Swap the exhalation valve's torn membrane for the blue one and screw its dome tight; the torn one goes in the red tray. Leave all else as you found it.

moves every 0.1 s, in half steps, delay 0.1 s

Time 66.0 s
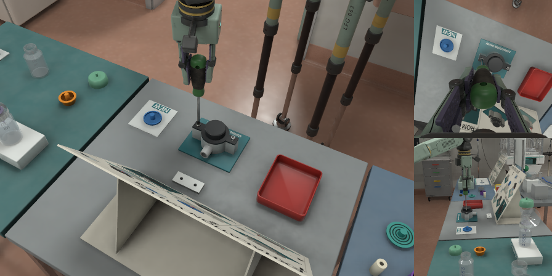C551 R501629401502600502600498505031e482593485

R501504502500390500500e502496499
R501504502500392500500
R501504502500392500500e501496502
R500504500500390500500e501496502
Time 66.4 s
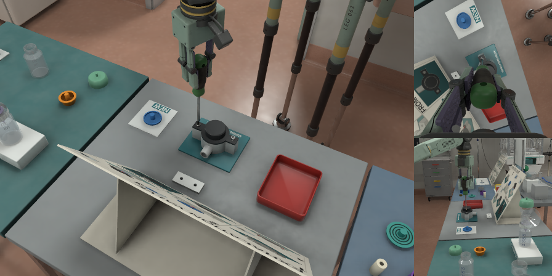C551 R501629401500600502566499575031e482593484

R500504500500388500500e498504501
R500504500500388500500e499500503
R498504501500392500500
R498504501500390500500e500498507
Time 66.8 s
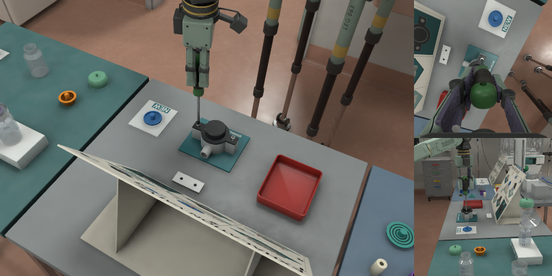C551 R501629401498600501490498599031e482593485

R498504501500392500500e500498507
R500504500500390500500e496508505
R498504501500390500500e498502508
R498504501500396500500
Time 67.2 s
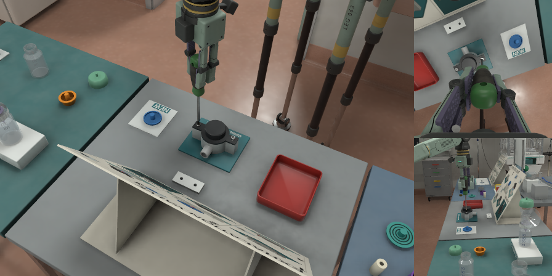C551 R501629402498600500421498562031e482593486

R500504500500434500500
hold
hold
hold
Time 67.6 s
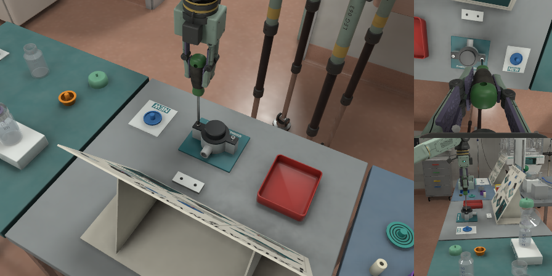C551 R501629402497600499407498536031e481594486

R498496501499506498500
R498490501499518498500
R500490500500556500500
R502494499500596500500
R502498499500614500500e517456509
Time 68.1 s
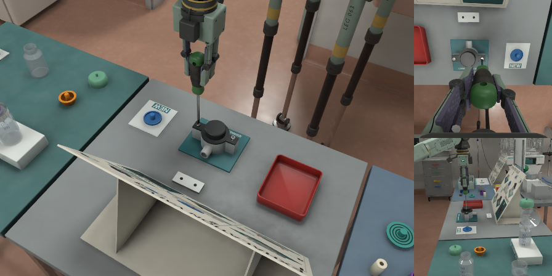C551 R501627402498600500421498562031e483591486

R500498500500618500500
R500498500500616500500
R501500497500618500500e506488499
R501500497500620500500e502496496
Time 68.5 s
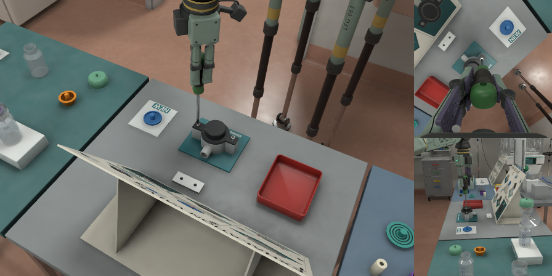C551 R501627401498600502496498600031e486583487

R499500498499618498500e498504497
R500498500500618500500e501496502
R500500500500616500500e499502498
R502500499500618500500e501496502
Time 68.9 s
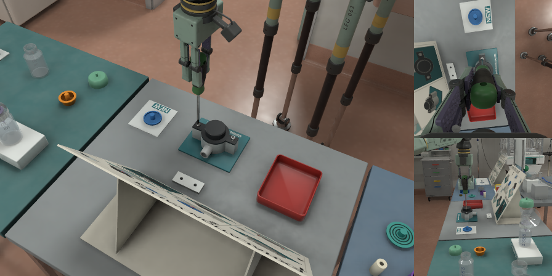C551 R501627401500600503574498567031e486583487

R499500498500618500500e498504501
R497498499500620500500e498504504
R499500498500616500500e498504504
R500500500500616500500e496508505
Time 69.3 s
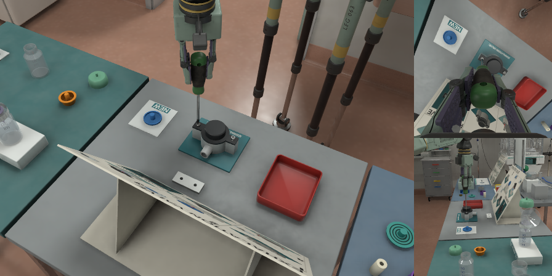C551 R501627401502600502599498486031e485584487

R500500500500620500500e500500507
R498498501500618500500e500500507
R498498501500620500500e501496509
R498500501500616500500e497504507
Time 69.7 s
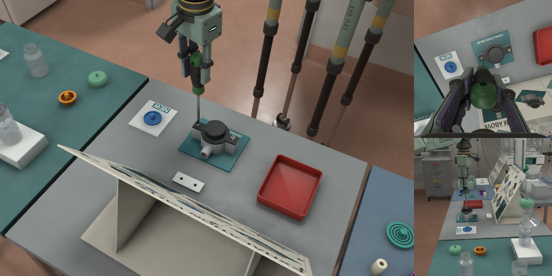C551 R501627401502600499553498415031e485584489

R499500503502618499500e499502505
R501500502502620499500e498502504
R500500500500608500500e499500503
R500508500500568500500
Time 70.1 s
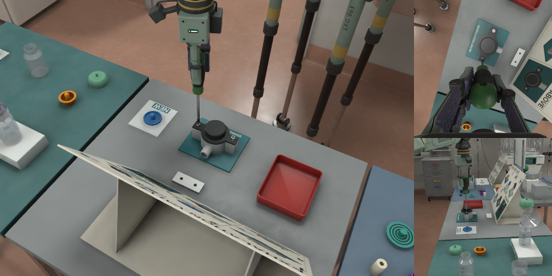C551 R501627401501600498469499405031e485584490

R500514500500518500500
R500510500500456500500e489526493
R500504500500406500500
R499504498500382500500
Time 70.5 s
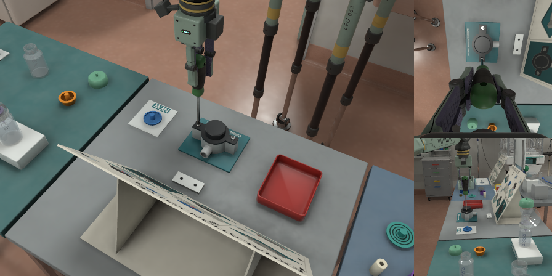C551 R501629401501600498472498404031e483588489

R499504498500380500500
R500504500500380500500e492528486
R502504499500380500500e498512492
R502504499500378500500e501500495
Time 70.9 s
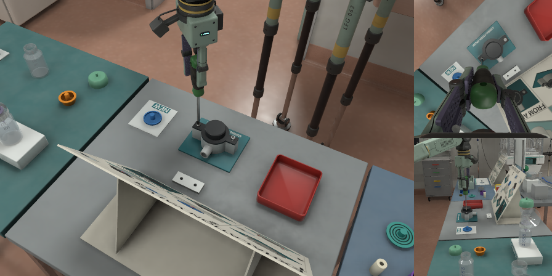C551 R501629401502600500556498417031e482594486

R500504500500380500500e501498495
R500504500500380500500e501498497
R501504502500382500500e502496499
R501504502500380500500e500504496
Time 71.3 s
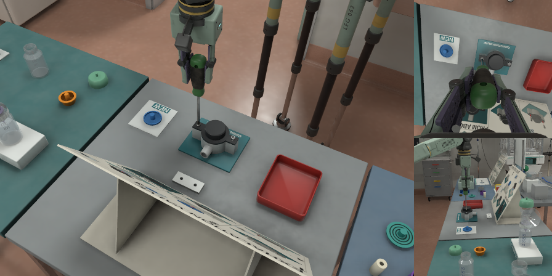C551 R501629401502600501600498490031e482593485

R501504502500376500500e502496499
R500504500500378500500
R500504500500378500500e502496499
R500504500500382500500
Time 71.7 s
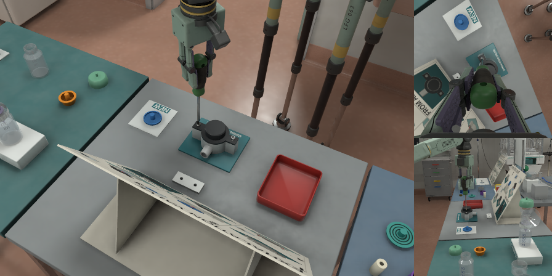C551 R501628401500600502570499571031e482593484

R499504503500380500500e500498504
R498504501500380500500e500498504
R498504501500380500500e498504504
R500504500500378500500e499500505
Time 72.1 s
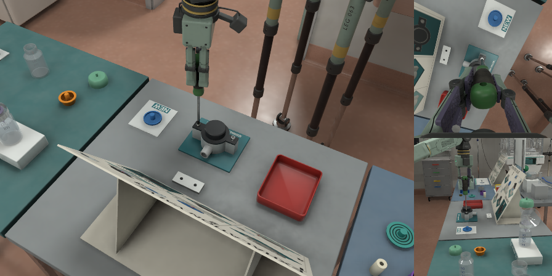C551 R501628401498600501490499599031e482593485

R498504501500378500500
R498504501500380500500e498500508
R497504499500386500500
R500504500500428500500
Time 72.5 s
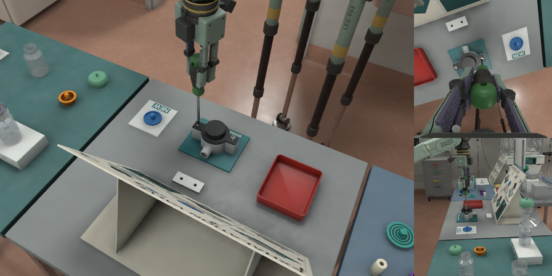C551 R501628402498600499416499555031e482594486

R500504500500474500500
hold
hold
R500496500500506500500
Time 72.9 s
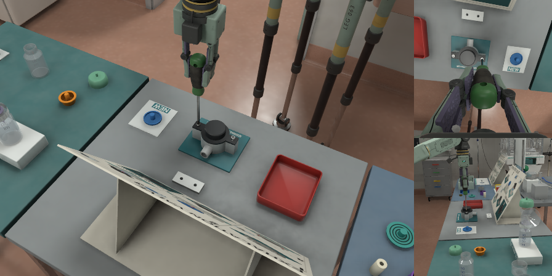C551 R501628402498600499407498536031e481595486

R500490500500518500500
R500490500500556500500e510470505
R500494500500596500500
R502498499500616500500
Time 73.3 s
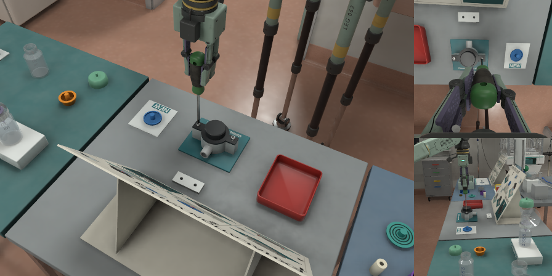C551 R501627402497600500421498561031e483589487

R502500499500618500500
R502498499500618500500
R499498498499616498500e507486500
R499500498499616498500e498504497
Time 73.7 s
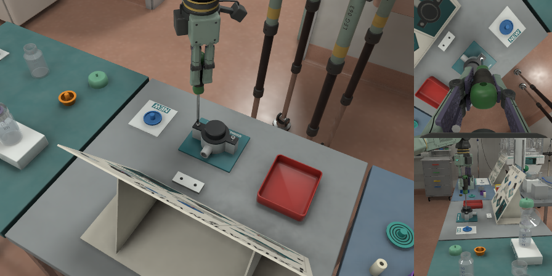C551 R501627401498600502496498600031e486583487

R501500497500618500500e498506497
R502500499500620500500e501500497
R500498500500620500500e500500500
R498498501500616500500e499500503
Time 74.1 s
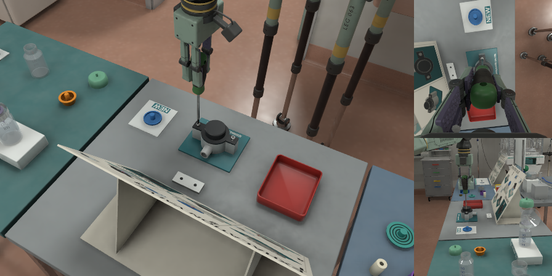C551 R501627401500600502574498567031e486583487

R499500498500618500500e500500500
R499500498500616500500e497508499
R499500498500618500500e499500503
R498500501500620500500e499502505
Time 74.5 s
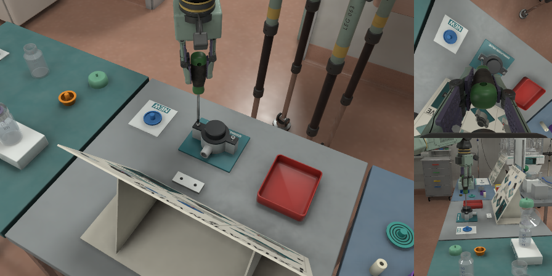C551 R501627401502600501599498486031e485584487

R498498501500616500500e500496507
R498500501500616500500e497504507
R498500501500616500500e499502505
R498500501502618499500e498504504
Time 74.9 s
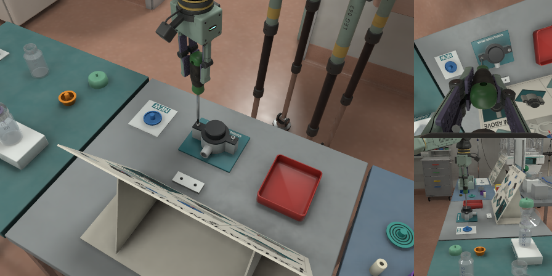C551 R501627401502600499553498415031e485584489

R501498502502618499500e497506502
R501500502500616500500e499500505
R501502502500612500500e497508502
R500508500500570500500
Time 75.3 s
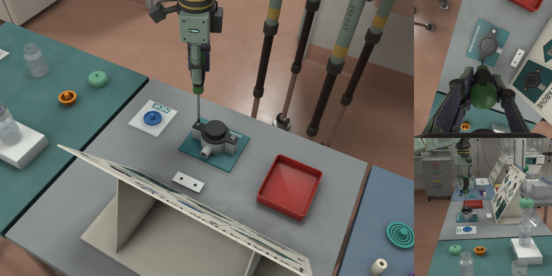C551 R500627401501600498470498405031e484585490

R500514500500518500500e492518498
R500510500500456500500
R500504500500406500500e492522491
R499504498500386500500
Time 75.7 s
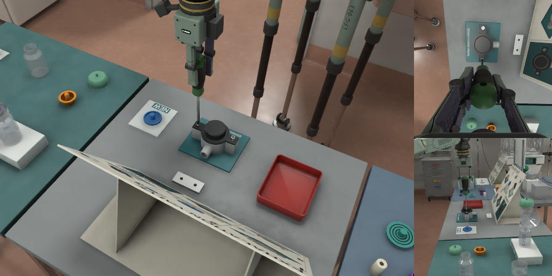C551 R501628401501600498472498404031e483589488

R499504498500380500500
R501504497500380500500e493524485
R502504499500378500500e498510492
R502504499500380500500e499506491
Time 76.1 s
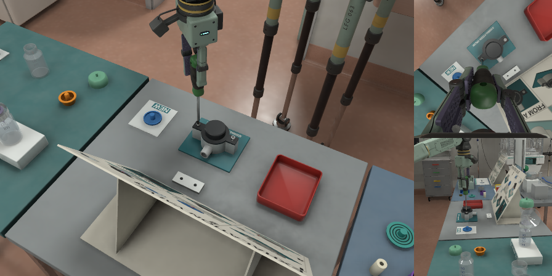C551 R501628401502600500557499418031e482593486

R500504500500382500500e501498497
R500504500500378500500e500502496
R501504502500378500500e503492498
R501504502500378500500
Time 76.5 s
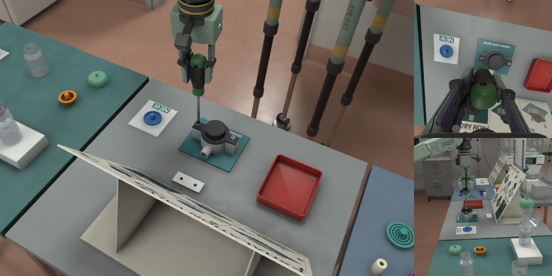C551 R501628401502600501600498490031e482593485

R501504502500378500500e502496499
R500504500500380500500
R500504500500378500500e503492501
R500504500500378500500e501496502
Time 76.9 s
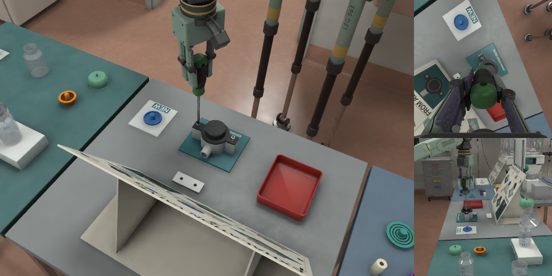C551 R501628401500600502570499571031e482593484

R501504502500380500500e500496504
R501504502500380500500e500498504
R498504501500380500500e498506504
R498504501500378500500e499502505
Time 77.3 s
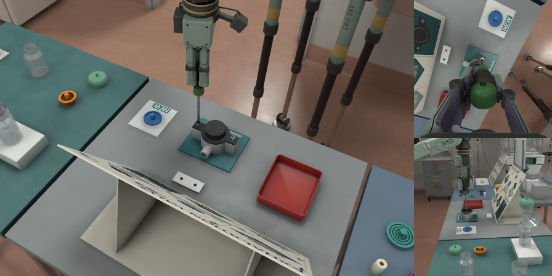C551 R501628401498600501490499599031e482592485

R498504501500380500500
R498504501500382500500e499502505
R497504499500388500500e499502505
R499504498500430500500
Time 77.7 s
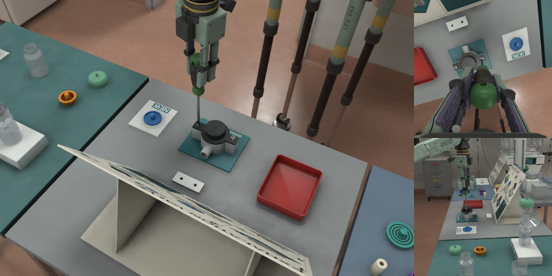C551 R501628402498600499417499556031e482593486

R499504498500472500500
hold
R500504500
hold
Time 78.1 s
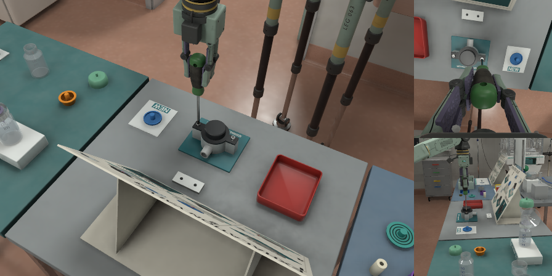C551 R501628402498600499407498536031e482594486

R500496500500506500500
R500490500500518500500
R500490500500556500500
R500494500500596500500
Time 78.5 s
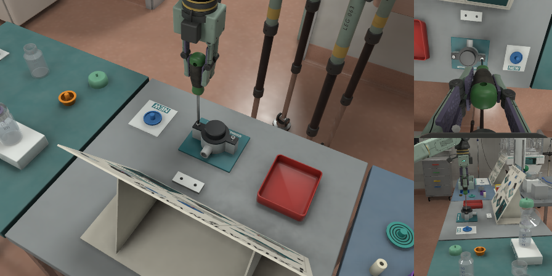C551 R501627402498600499411498546031e482591486

R502498499500612500500
R502500499500618500500
R502500499500618500500
R499498498500620500500e507484500
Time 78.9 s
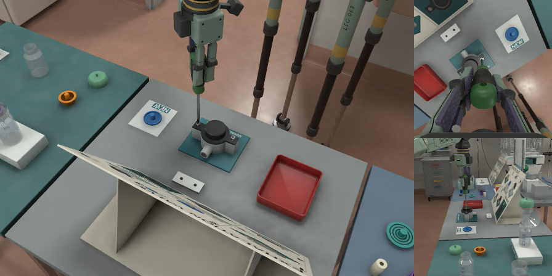C551 R501627401498600501475498597031e486583487

R499498498500618500500e501500497
R501500497499618498500e499502498
R502500499500616500500e500500500
R500498500500618500500e500500500
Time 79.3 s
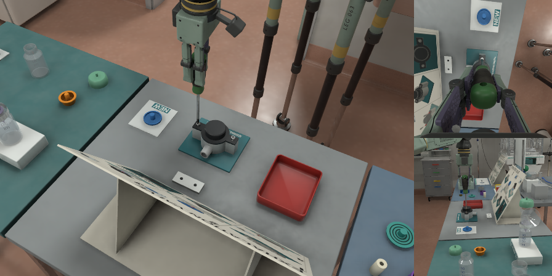C551 R501627401500600502557498582031e486583487

R500500500500620500500e496508498
R497500499500618500500e499500503
R499500498500616500500e499502503
R500498500500618500500e500498504
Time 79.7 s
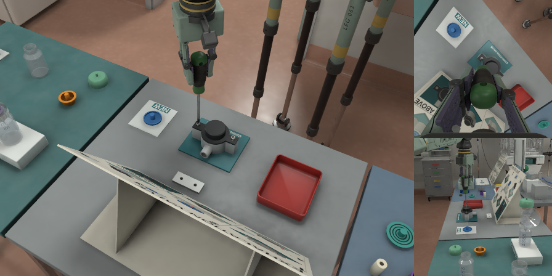C551 R501627401501600502600498508031e486584487

R500500500500618500500e496506505
R498500501500618500500e500496507
R498500501500616500500e499502505
R498498501500618500500e499500505
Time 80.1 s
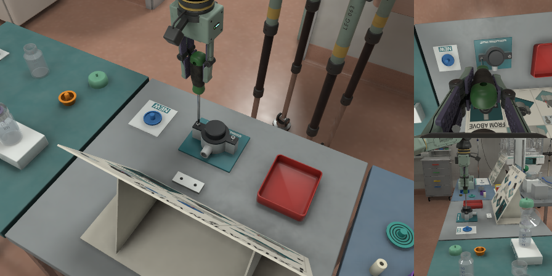C551 R501627401502600500571498429031e485584489

R498500501500620500500e498504504
R498500501502618499500e498504504
R501500502502620499500e500500504
R501500502500612500500e497506502
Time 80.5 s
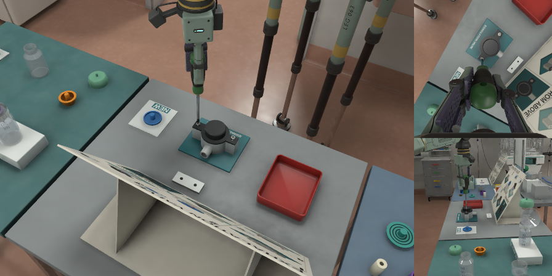C551 R500627401502600498491499400031e485584489

R500508500500570500500
R500514500500518500500e492518498
R500510500500454500500
R499504498500406500500e490526492
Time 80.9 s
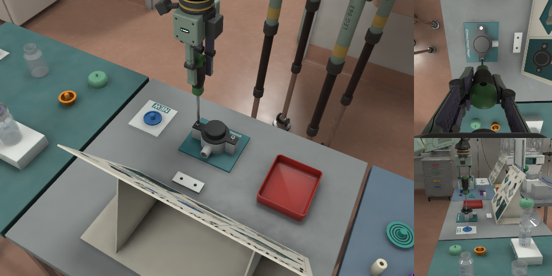C551 R501628401500600498455498411031e483588489

R499504498500384500500
R502504499500378500500
R502504499500380500500
R500504500502380499500e499506491
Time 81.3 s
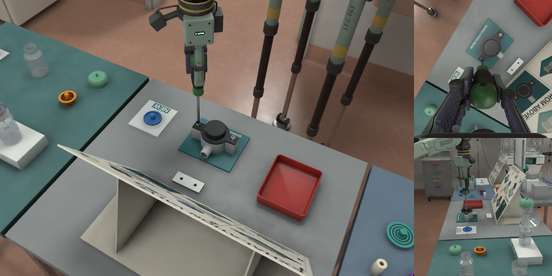C551 R501628401501600499537499407031e482594486

R500504500501378497500e501500497
R500504500500378500500e503492498
R502504499500382500500
R500504500500382500500e501498495
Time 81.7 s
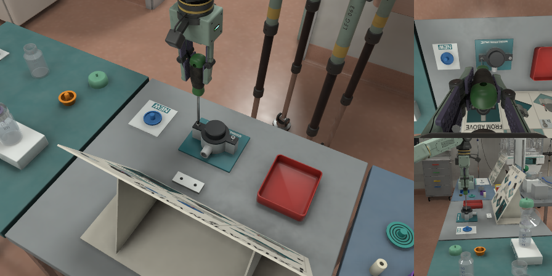C551 R501628401502600501595498470031e482593485

R501504502500380500500
R501504502500378500500e503492501
R500504500500380500500e502496499
R500504500500380500500e501496502
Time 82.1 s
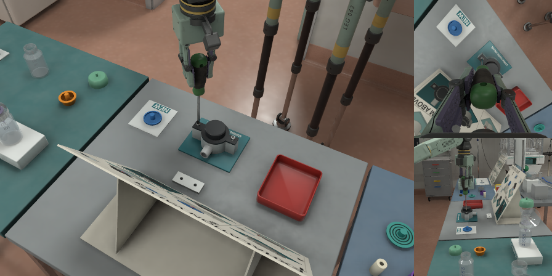C551 R501628401501600502584498554031e482593484

R501504502500378500500e500500500
R501504502500378500500e498504501
R498504501500380500500e499500503
R498504501500380500500
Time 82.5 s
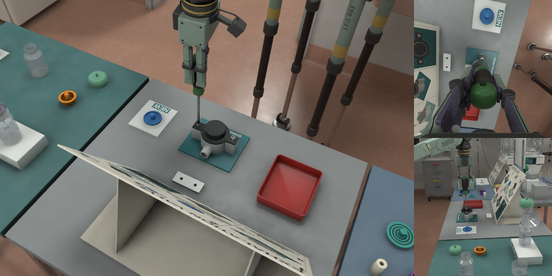C551 R501628401498600502511499599031e482592485

R498504501500382500500e500498507
R500504500500380500500
R498504501500380500500e500498507
R497504499500386500500e500498507
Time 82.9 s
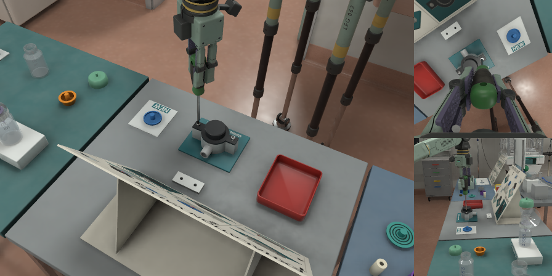C551 R501628402498600500439499580031e482593485

R498504501500428500500
R500504500
hold
hold
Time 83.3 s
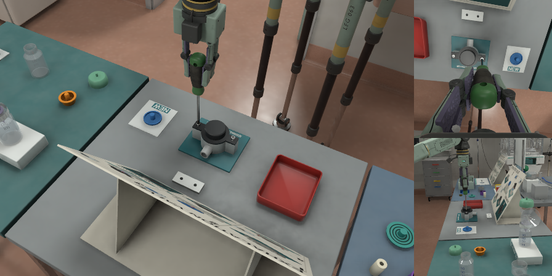C551 R501628402498600499407498536031e482593486

R500496500500506500500
R500490500500518500500
R500490500500556500500
R502494499500594500500
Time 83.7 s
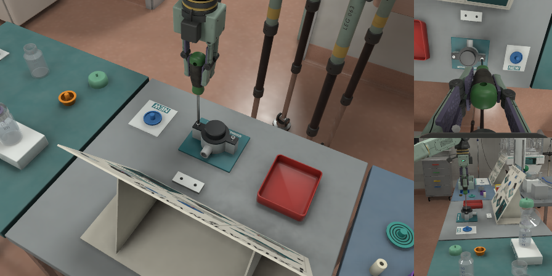C551 R501627402498600499412499547031e483591486

R502498499500612500500
R502500499500618500500
R500498500500618500500e511476503
R499498498500618500500e507486500
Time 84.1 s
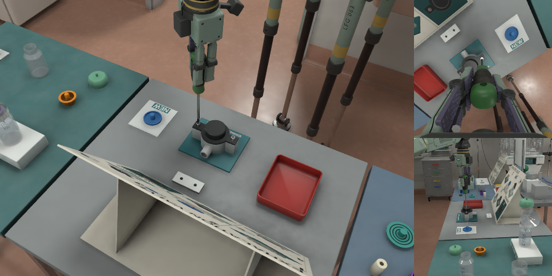C551 R501627401498600501474498597031e485584487

R501500497499618498500e501500497
R502500499500618500500e502498499
R500500500500616500500e499502498
R500498500500616500500e501496502
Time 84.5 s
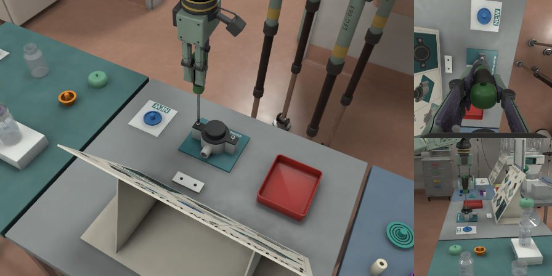C551 R501627401499600502558498582031e486583487

R499500498500620500500e498502501
R499500498500618500500e501498502
R499500498500618500500e497508502
R498498501500616500500
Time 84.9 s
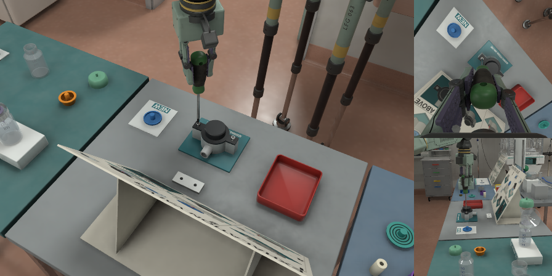C551 R501627401501600502600499507031e486584487

R498500501500616500500e499500505
R500498500500620500500e496504505
R499500498500618500500e495508503
R497500499500616500500e496506505
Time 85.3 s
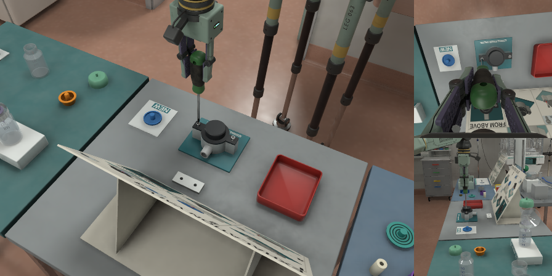C551 R501627401502600500570498429031e485584488

R498500501500618500500e500500507
R499500503500618500500e499504505
R499500503502618499500e500500507
R501500502502608499500e497506502
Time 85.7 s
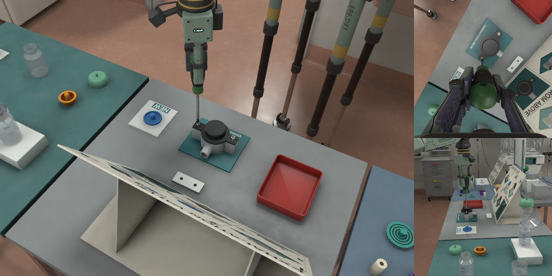C551 R500627401501600498500498400031e485584489

R500506500500570500500
R502514499500518500500
R500510500500456500500
R500504500500408500500
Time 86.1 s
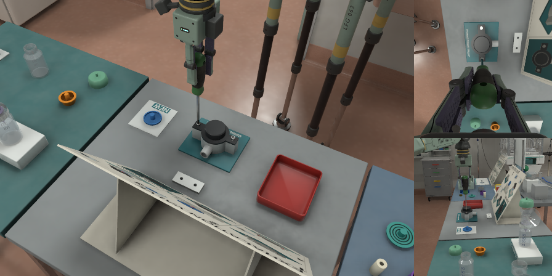C551 R501628401501600498456498410031e484586489

R499504498500382500500
R499504498500378500500
R502504499500378500500e492528486
R502504499500378500500e499506494
